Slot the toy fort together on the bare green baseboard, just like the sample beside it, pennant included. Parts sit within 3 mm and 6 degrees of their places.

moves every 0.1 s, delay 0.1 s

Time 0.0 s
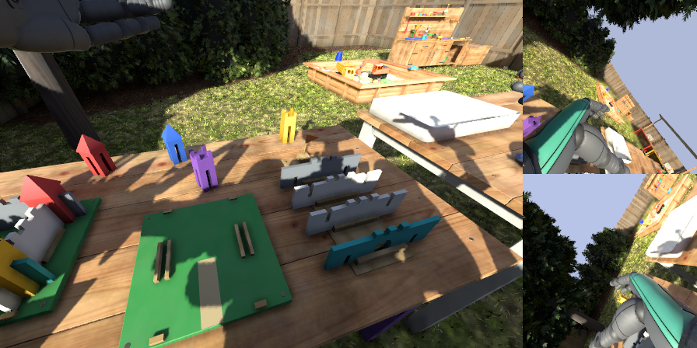C539 R591511312409488541541501591096t515488623i521606624m504606625r487607622l472604602e593590236 L478489308594492532532497405096t515512623i521394624m504394625r487393622l472396602e386556251 E500518

hold
R500497499e503497495 L500496499
R500490498501500500500e509489486 L500490497501500500500e508499503
R500482497e511479480 L500482496e513497502
R500476497e510472479 L500476496e513490499
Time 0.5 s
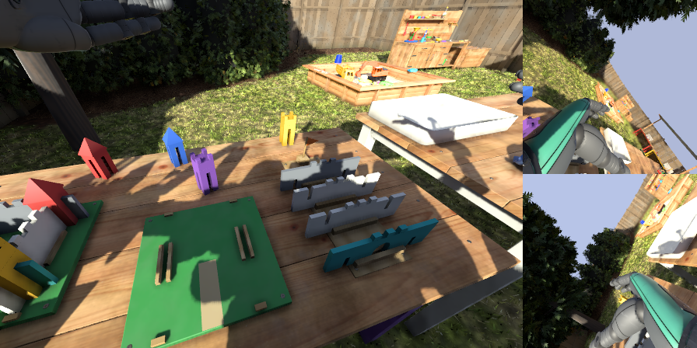C538 R591511313409488541541501591096t515488623i521606624m504606625r487607622l472604602e597590233 L478489309594491532532498405096t515512623i521394624m504394625r487393622l472396602e389559254 E500518

R500472497e511467480 L500472497e513483499
R500474499500500500500e510468482 L499473499500500500500e512483498
R500477500e507470485 L500476501e510483497
R500479500e504472488 L500479502e509483495
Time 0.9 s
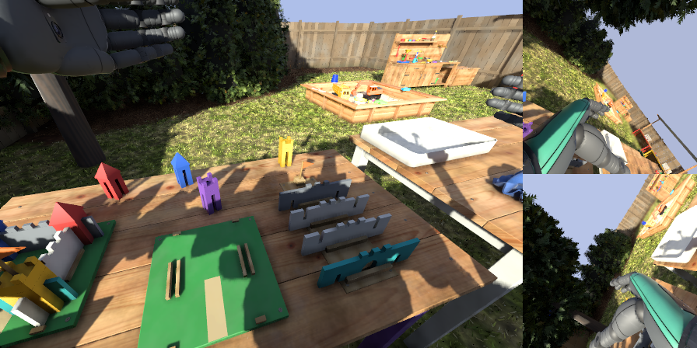C534 R591514319409488540541500591096t515488623i521606624m504606625r487607622l472604602e601590233 L478492315594491532532499405096t515512623i521394624m504394625r487393622l472396602e394566260 E500518

R500480500e503473489 L500480500e508484494
R501480500e503474489 L499480500e507484493
R500481500e503474489 L500481501e507484493
R500481501e503474489 L500481501e508484494
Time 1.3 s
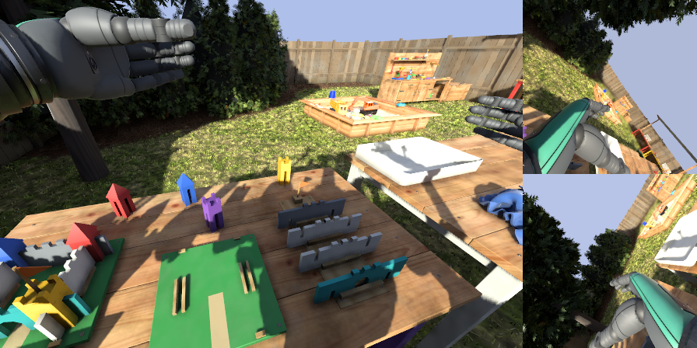C531 R591517325409488540540500591096t515488623i521606624m504606625r487607622l472604602e602591234 L478496321594491532532499405096t515512623i521394624m504394625r487393622l472396602e397571263 E500518

R500481501e504473489 L500481501e509484495
R500482501e504473489 L499481501e509485495
R500483501e505473489 L500482502e511486495
R500486502499500500500e504474488 L500485502499499500500e511488494
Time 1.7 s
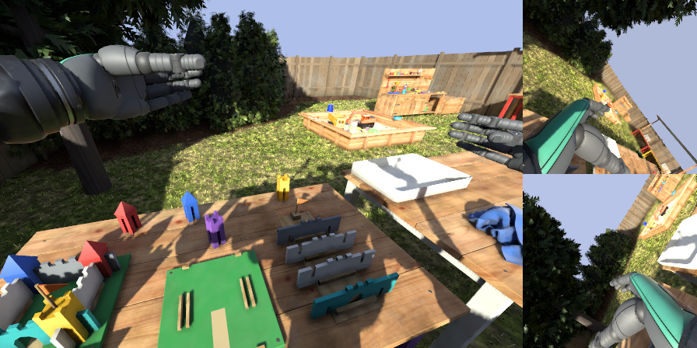C528 R591521331409488540540500591096t515488623i521606624m504606625r487607622l472604602e604591235 L478499327594491532532499405096t515512623i521394624m504394625r487393622l472396602e401576266 E500518

R500492502e503479488 L500491502e511493493
R500497501499501500500e503489491 L499498502e509501496
R500501501e503497496
hold
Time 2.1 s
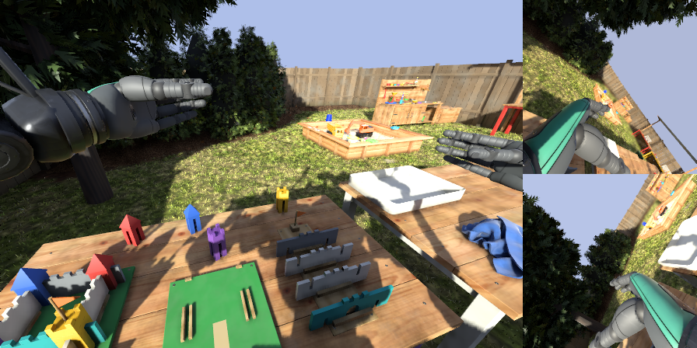C526 R591525335409488541541502591096t515488623i521606624m504606625r487607622l472604602e605591234 L477504331594492533533497406096t515512623i521394624m504394625r487393622l472396602e405581267 E500518

hold
hold
E500503
E500521
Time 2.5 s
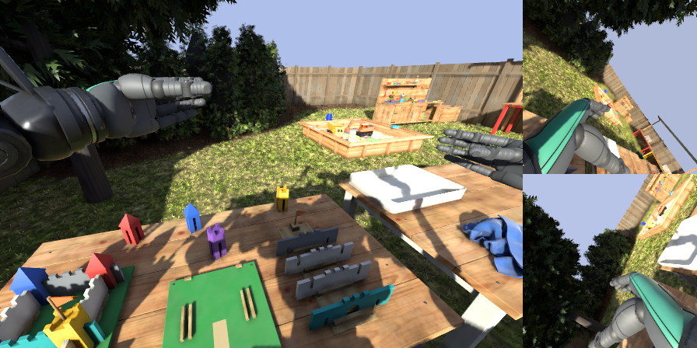C527 R591525335410488541541502591096t515488623i521606624m504606625r487607622l472604602e605591234 L477503331594492533533497406096t515512623i521394624m504394625r487393622l472396602e405581267 E500518

E501550
E502576
E502585
E501571
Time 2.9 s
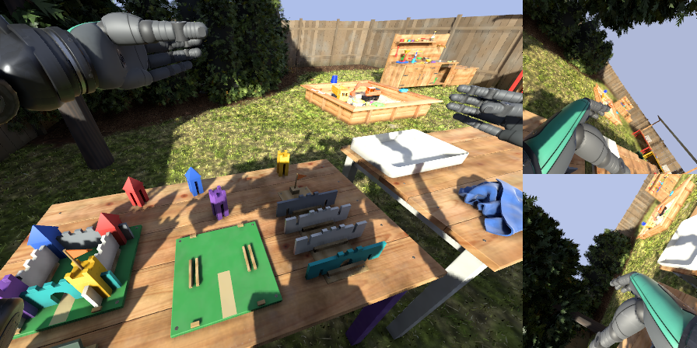C541 R592519336410488542542502591096t515488623i521606624m504606625r487607622l472604602e605585236 L478497333594492532532497405096t515512623i521394624m504394625r487393622l472396602e405574270 E500533

hold
hold
hold
hold
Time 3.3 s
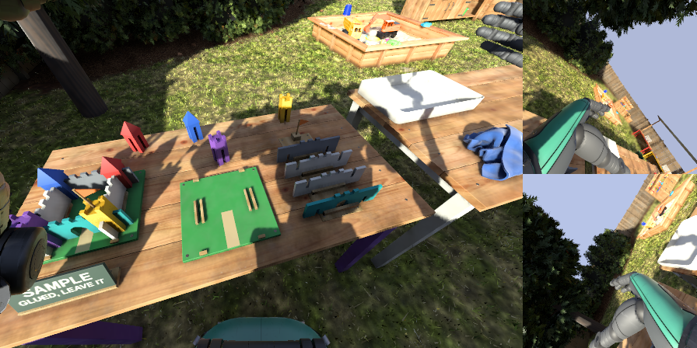C550 R592516338410488542542502591096t515488623i521606624m504606625r487607622l472604602e605582238 L478494335594492532532498405096t515512623i521394624m504394625r487393622l472396602e405571272 E500541

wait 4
R499497499500499502500
R499493497501498505500e501500499
R499489495502498508500e502499496
R498484492502497512500e502499495
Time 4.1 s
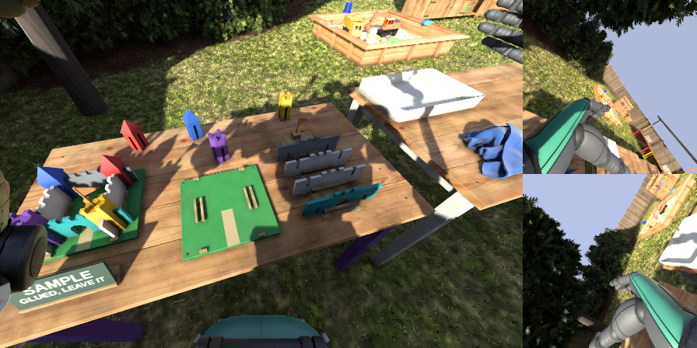C550 R592513337410484540540503592096t515488623i521606624m504606625r487607622l472604602e606581237 L478494335594492532532498405096t515512623i521394624m504394625r487393622l472396602e405571272 E500541

R498479490502495516500e502499495
R499476488502493520500e502499494
R502473486502492524500e502499493
R505470485502491528500e502499492
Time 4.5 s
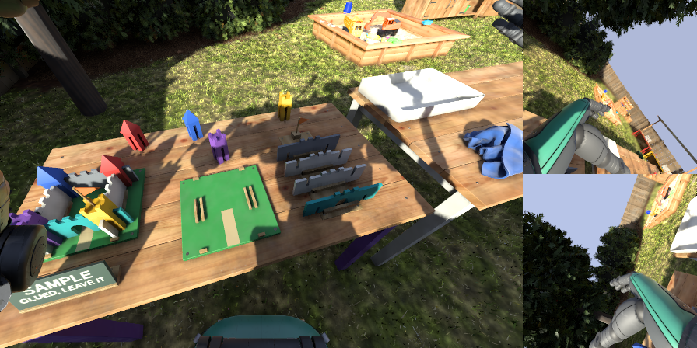C550 R591504333414460532531509595096t515488623i521606624m504606625r487607622l472604602e607581234 L478494335594492532532498405096t515512623i521394624m504394625r487393622l472396602e405571272 E500541

R508469483501489531500e503499491
R512469482500487534500e504498490
R517471483498485538500e504498489
R521474485497484541500e504497489
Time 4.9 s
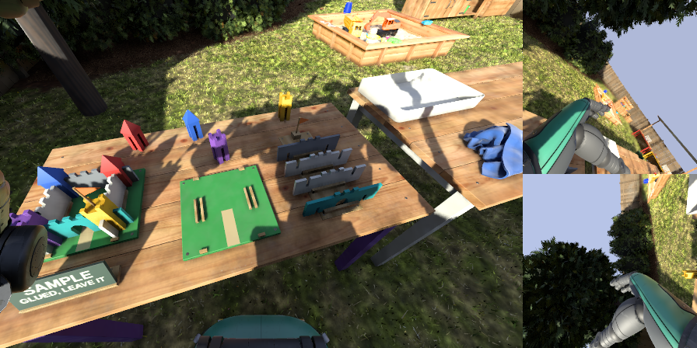C550 R596489325438423518507518598096t515488623i521606624m504606625r487607622l472604602e609580230 L478494335594492532532498405096t515512623i521394624m504394625r487393622l472396602e405571272 E500541

R525479488495482543500e504497489
R529485492494480546500e504496489
R531493498492478548500e504495488
R531503503490477550500e504495488
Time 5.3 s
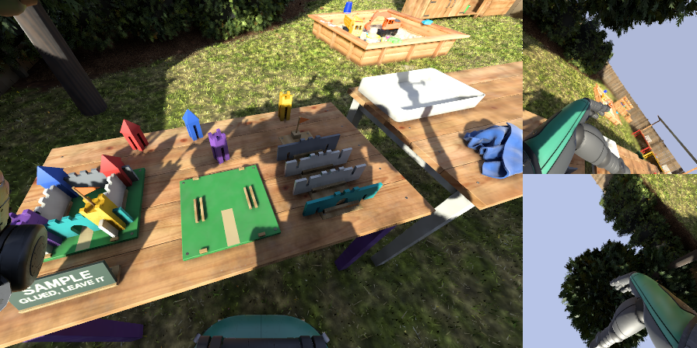C550 R610480320494401516467517593096t515488623i521606624m504606625r487607622l472604602e611578225 L478493335594492532532498405096t515512623i521394624m504394625r487393622l472396602e405571272 E500541

R528513509488477551500
R523524514485476552500
R516534518483476553500
R507544520481477554500e504493489
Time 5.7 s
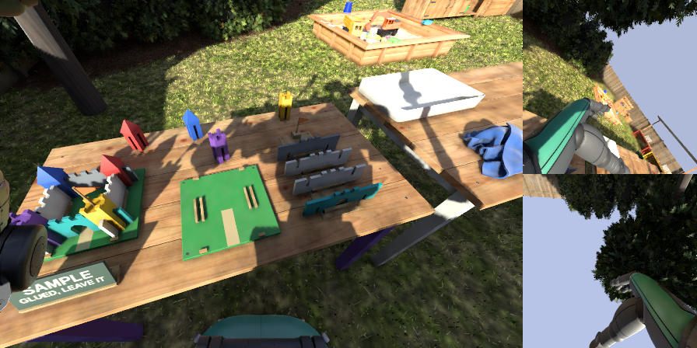C550 R623488326553427543432493573096t515488623i521606624m504606625r487607622l472604602e613574219 L478493335594492532532498405096t515512623i521394624m504394625r487393622l472396602e405571272 E500541

R496553519479479554500e503495491
R486560516477480553500e504493489
R481564512476482552500e505490488
R481563507476484553500e506489488
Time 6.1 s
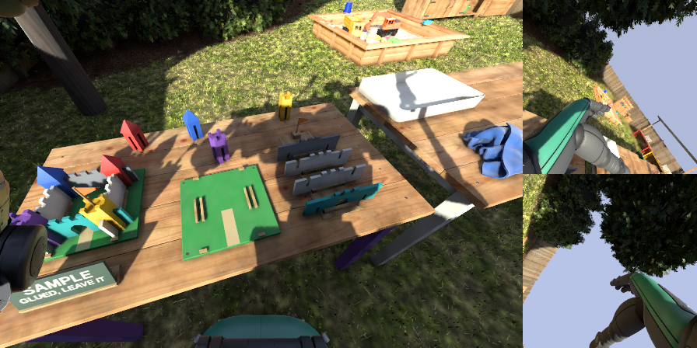C550 R621515335566498575432456559096t515488623i521606624m504606625r487607622l472604602e614572214 L478494335594492532532498405096t515512623i521394624m504394625r487393622l472396602e405571272 E500541

R482560502477487553500e506488487
R481555497477489552500e505488488
R479547492478492550500e504488489
R476540488478494548500e504489490
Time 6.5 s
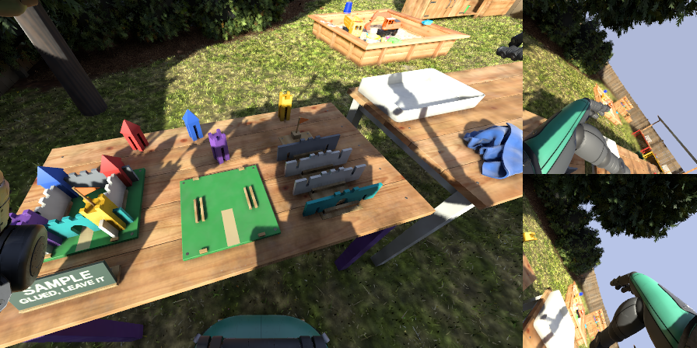C550 R611543336526562574464435567096t515488623i521606624m504606625r487607622l472604602e616567209 L478494335594492532532498405096t515512623i521394624m504394625r487393622l472396602e405571272 E500541

R475532485478496545500e504490492
R475525484478497541500e505488493
R477519483478498538500e504489494
R478513483479499535500e503491495
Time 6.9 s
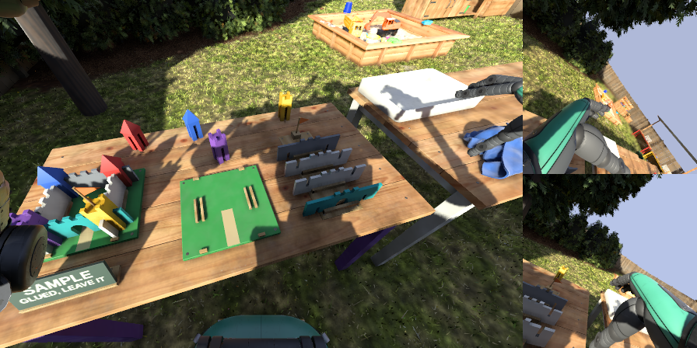C550 R599557328473583549499449586096t515488623i521606624m504606625r487607622l472604602e618563206 L478494335594492532532498405096t515512623i521394624m504394625r487393622l472396602e405571272 E500541

R480508484481499531500e503492496
R483505485483499527500e503492496
R485502487484500524500e502494496
R488500489486500520500e502494497
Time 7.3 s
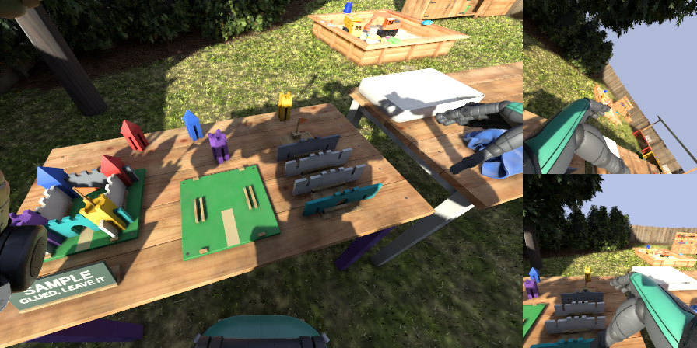C550 R589560321437573527515478596096t515488623i521606624m504606625r487607622l472604602e619560204 L478494335594492532532498405096t515512623i521394624m504394625r487393622l472396602e405571272 E500541

R491499490489500516500e501496498
R493499492491500513500e501496498
R495499495493500509500e501497499
R497499497496499505500e501498500
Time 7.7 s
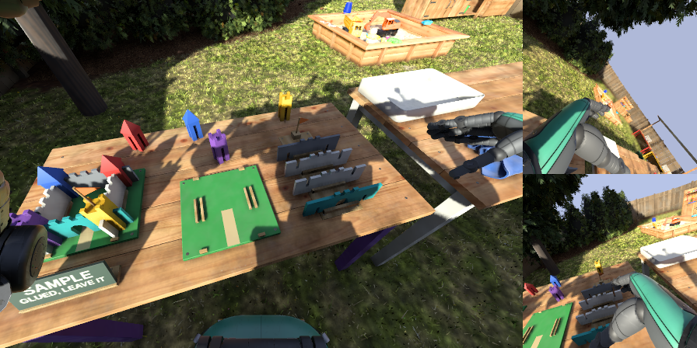C550 R585560317421559517519497598096t515488623i521606624m504606625r487607622l472604602e619558203 L478494335594492532532498405096t515512623i521394624m504394625r487393622l472396602e405571272 E500541

hold
hold
R500499500500500500500
hold
hold
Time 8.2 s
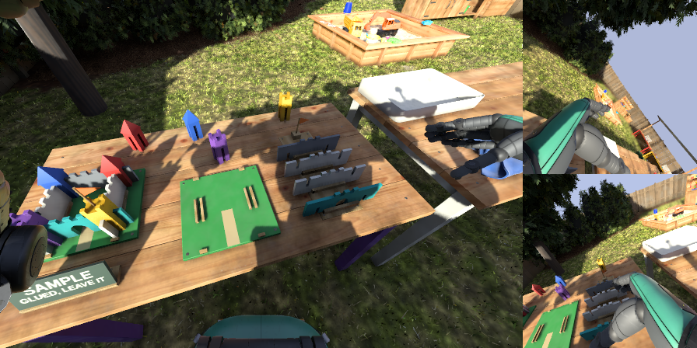C550 R584560316419557515518500598096t515488623i521606624m504606625r487607622l472604602e619558203 L478494335594492532532498405096t515512623i521394624m504394625r487393622l472396602e405571272 E500541

B501495502
B503483506
B507469511
B509458514
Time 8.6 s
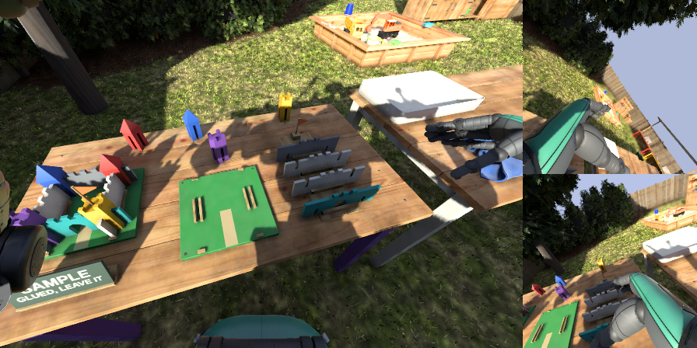C550 R584559316420558515518500598096t515488623i521606624m504606625r487607622l472604602e621558204 L478494335594491532532498405096t515512623i521394624m504394625r487393622l472396602e407571273 E500541

B511449517
L504500501 B512445519
B513444520
B512448518
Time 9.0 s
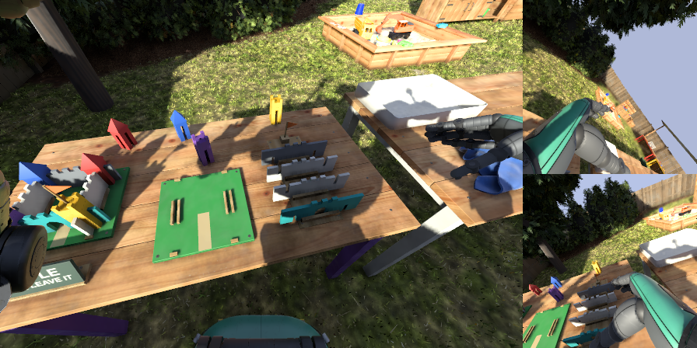C550 R584560316419557515518500598096t515488623i521606624m504606625r487607622l472604602e619558204 L478494335594492532532498405096t515512623i521394624m504394625r487393622l472396602e405571272 E500541

B510455516
B507466512
B504479507
B502492503
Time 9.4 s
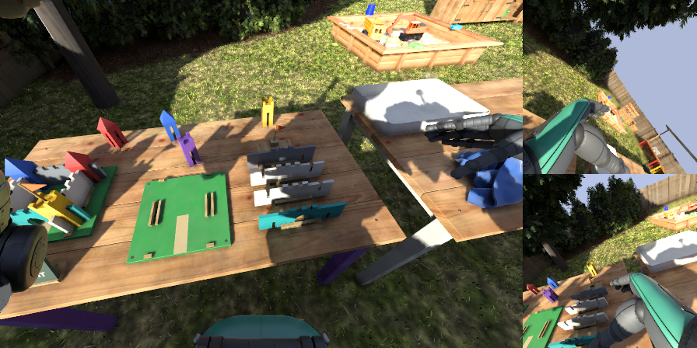C550 R584560316419557515518500598096t515488623i521606624m504606625r487607622l472604602e618558203 L478494335594492532532498405096t515512623i521394624m504394625r487393622l472396602e404571272 E500541

hold
hold
hold
hold
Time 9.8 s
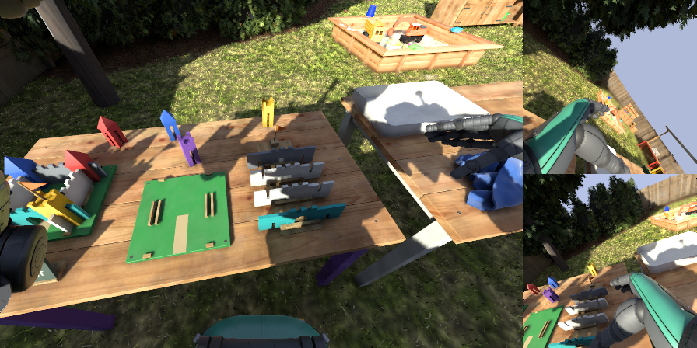C550 R584559316420558515518500598096t515488623i521606624m504606625r487607622l472604602e620558203 L478494335594492532532498405096t515512623i521394624m504394625r487393622l472396602e406571272 E500541

hold
hold
hold
hold
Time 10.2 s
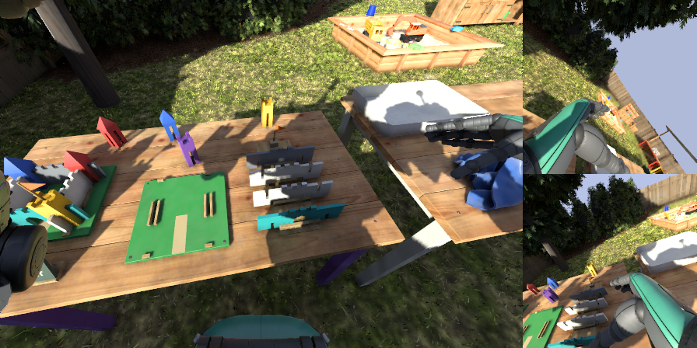C550 R584560316419557515518500598096t515488623i521606624m504606625r487607622l472604602e619558203 L478494335594492532532498405096t515512623i521394624m504394625r487393622l472396602e405571272 E500541

hold
L506508503500502503500t500497501i500503501m500503500r500503500l500502501
L511518506500505506500t500492501i500508501m500509500r500509500l500506503
L516528510501508508500t500488501i500511501m500512500r500512500l500508504
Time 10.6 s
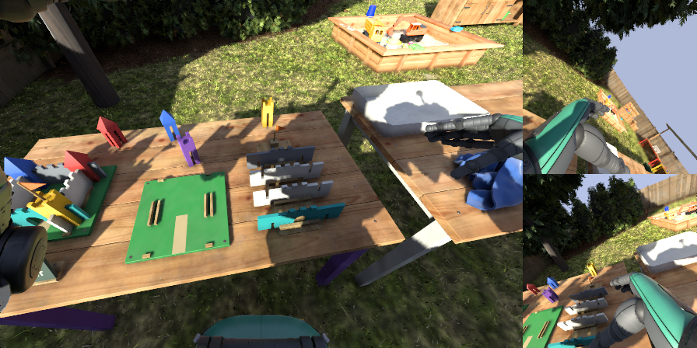C550 R584560316419557515518500598096t515488623i521606624m504606625r487607622l472604602e619558203 L481498336596496529529499404096t515509624i521398625m504397625r488397622l472398604e405572271 E500541

L520535512501510511500t500489500i500512500m500512500r500512500
L523539513501511512500t500489500i500511500m500512500r500512500l500504502
L524541514501511513500t500488500i500511500m500512500r500512500l501507503
L525541514501510513500t500486500i500512500m500512500r500512500l501511503
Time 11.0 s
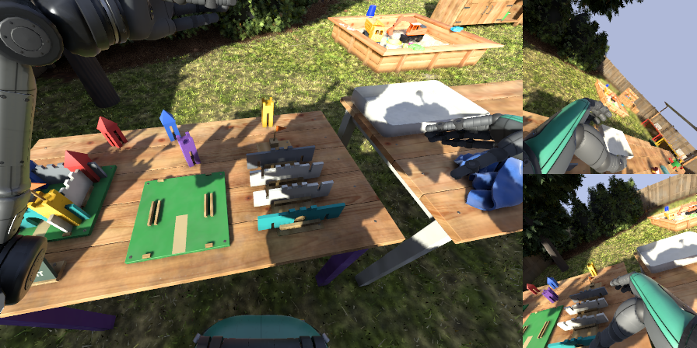C550 R584560316419557515518500598096t515488623i521606624m504606625r487607622l472604602e619558203 L491515341598512513513504401067t515494624i521413626m504413625r488412622l472405607e404573270 E500541

L525541513501508513500t500488500i500511500m500512500r500512500l500516502
L525541513500506513500t500489500i500512500m500512500r500512500l500513501
L525541513500504513500t500491500i500512500m500512500r500512500l500510500
L526541513500502513500t500491500i500506500m500505500r500505500l500510500
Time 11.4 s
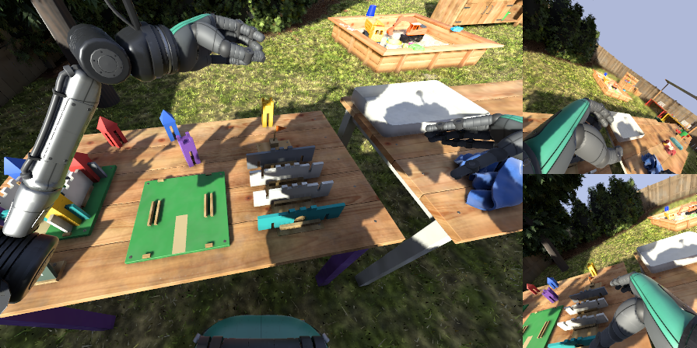C550 R584560316420557515518500598096t515488623i521606624m504606625r487607622l472604602e619558203 L502534346595531503501507400038t515480624i521428626m504428625r488427622l473422610e408573273 E500541

L526541512501500513500t500498500i500505500m500505500r500505500l500503500
L526541512501497514500t500497500l500504500
L526541511501496513500m500501500l500502500
L525541511501495513500t501489498i500507499m500503499
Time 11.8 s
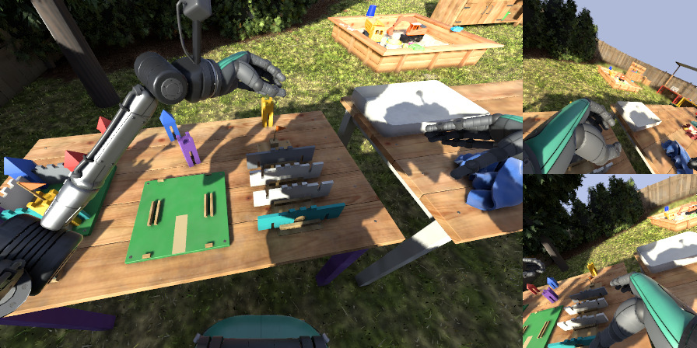C550 R584560316420557515518500598096t515488623i521606624m504606625r487607622l472604602e619558203 L513552351587549506502508400029t515476624i521432626m504432625r488432622l473428610e415575276 E500541

L524542510501495512500t500498500i500501500m500501500
L520542509501495510500i500499500e517507502
L516543507500496508500e513508499
L511541505500497505500e510509495
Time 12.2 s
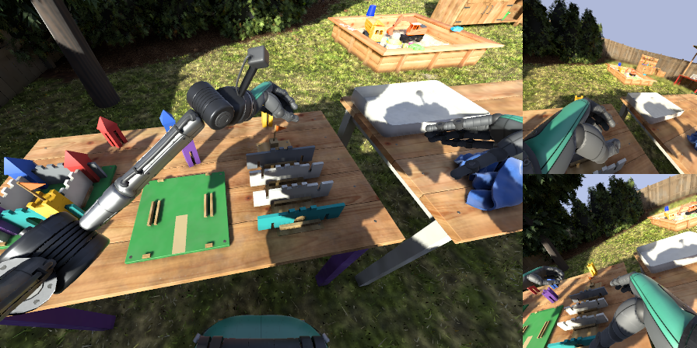C550 R584560316419557515518500598096t515488623i521606624m504606625r487607622l472604602e619558203 L521571355578562511507510401025t515473624i521433625m504433625r488432622l472430610e422578277 E500541

L507539503500498503500
L503538501500499502500
L501539500
L500538500
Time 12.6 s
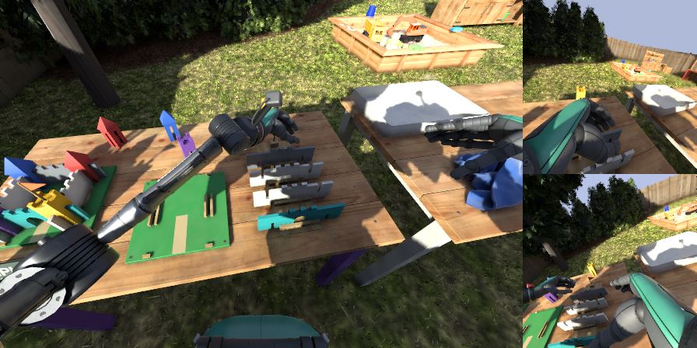C550 R584560316419557515518500598096t515488623i521606624m504606625r487607622l472604602e619558203 L523589356575564513508510401026t515474624i521433625m504433625r488432622l472430610e425583273 E500541

L499537500
L499529500
L500520500
L500511500
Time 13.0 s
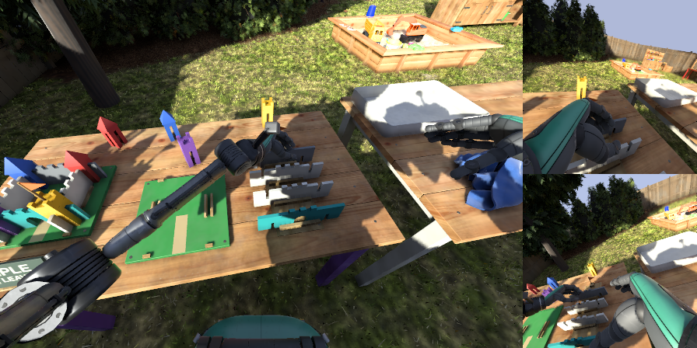C550 R584560316419557515518500598096t515488623i521606624m504606625r487607622l472604602e619558203 L523601356576564513508510401026t515474624i521432625m504433625r488432622l472430610e426587269 E500541

L500505500e499500500
Le498499502
L499500500
hold
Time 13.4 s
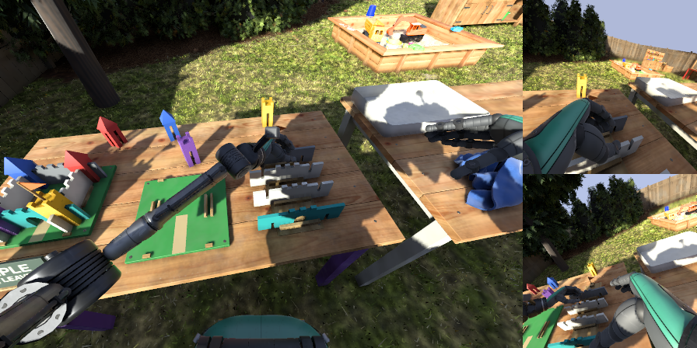C550 R584559316419557515518500598096t515488623i521606624m504606625r487607622l472604602e619558203 L523603356575564513508510401026t515474624i521432625m504433625r488432622l472430610e425586269 E500541

L500500500
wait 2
L501507498
L502516497
L502524498
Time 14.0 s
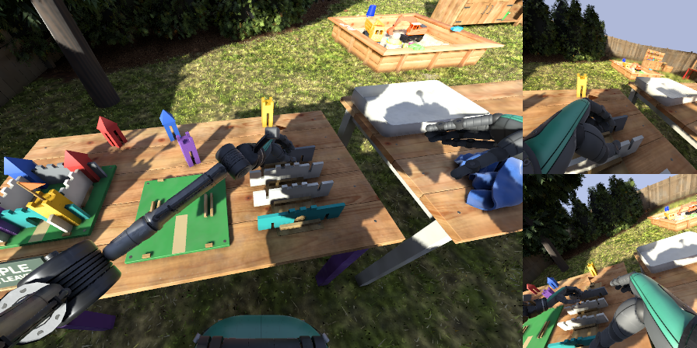C550 R584559316419557515518500598096t515488623i521606624m504606625r487607622l472604602e619558203 L524605356575564513508510401026t515474624i521432625m504433625r488432622l472430610e426587268 E500541

L501526499
L500526499
L500522500
L500517500
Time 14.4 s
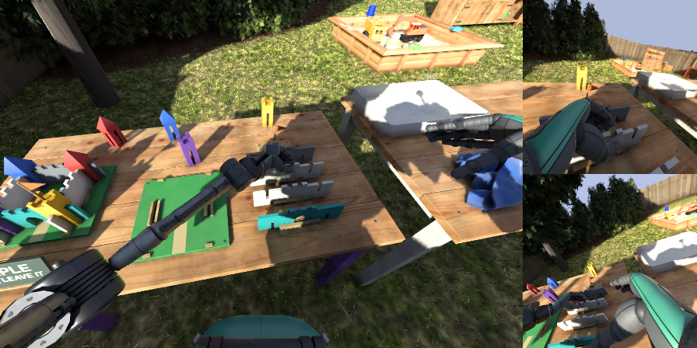C550 R584559316419557515518500598096t515488623i521606624m504606625r487607622l472604602e619558203 L524616355575564512507510401026t515474624i521432625m504433625r488432622l472430610e428590265 E500541

L500513500
L500507500
hold
hold
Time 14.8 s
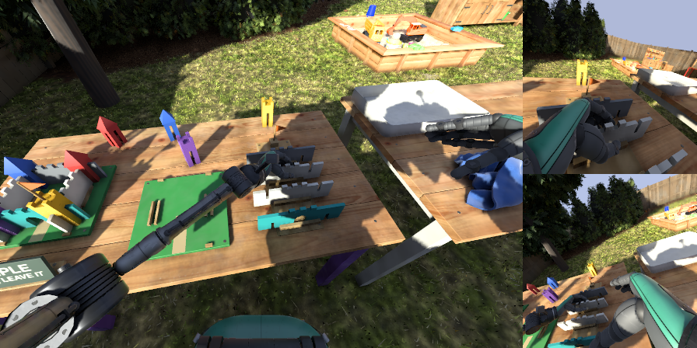C550 R584559316419557515518500598096t515488623i521606624m504606625r487607622l472604602e619558203 L524620355576564512507510401026t515474624i521432625m504433625r488432622l472430610e429591264 E500541

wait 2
Lt501493500i500506500m500507500
Lt502481497i501512497m500511496
Lt503479495m500511495
Lt503479493i500511496m500511495
Lt503477490i499511495m501510494
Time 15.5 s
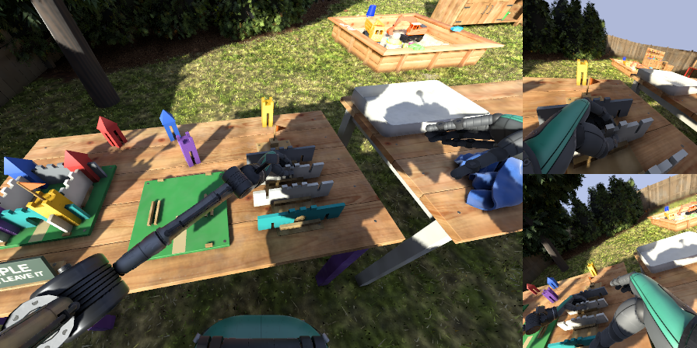C550 R584559316419557515518500598096t515488623i521606624m504606625r487607622l472604602e619558203 L524620355575564512508510401005t517461623i522441624m504442622r488432622l472430610e429591264 E500541

Lt503476488m501510494
Lt503476488i499511496
Lt502476488
Lt502477489
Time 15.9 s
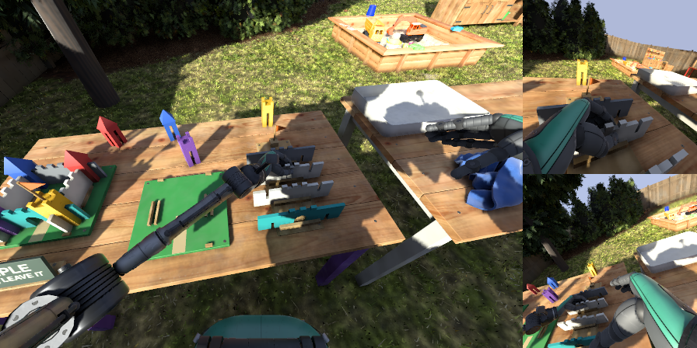C550 R584559316419557515518500598096t515488623i521606624m504606625r487607622l472604602e619558203 L524620355575564512507510401003t518459622i522440624m505442622r488432622l472430610e429591264 E500541

hold
hold
L499490500e496496503
L499480500e494495505
L500471499e494494506
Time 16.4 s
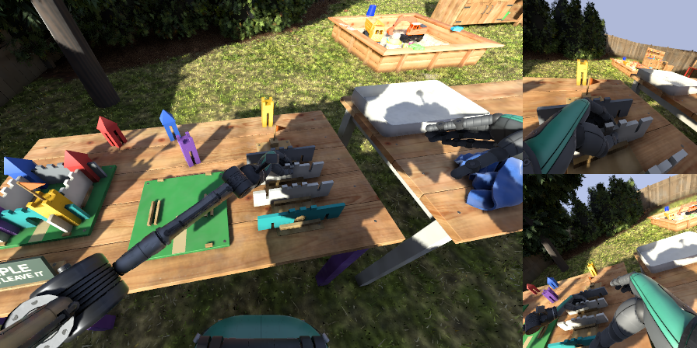C550 R584560316419557515518500598096t515488623i521606624m504606625r487607622l472604602e619558203 L524618355575564513508511401003t518459622i522440624m505442622r488432622l472430610e427589266 E500541

L498469498500499501500e494496504
L484471494500493500500e491502492
L469479489500487500500e487510477
L462488485500483500500e488513469
